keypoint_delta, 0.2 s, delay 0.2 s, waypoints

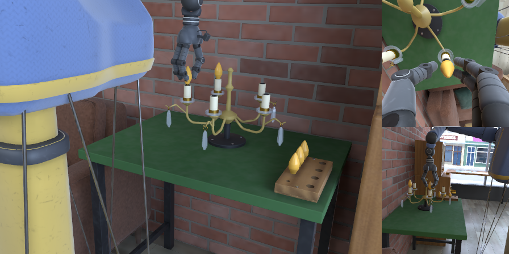R -2 261 1414, -2 100 -3, -67 -4 -74, 35, tips 0 -30 177, 15 28 178, -15 28 178. Base. Camera 520, 1 32 95, 100 -2 0

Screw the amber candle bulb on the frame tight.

R496499499468500514540502494t500499500i500500500m500500500 B500500500
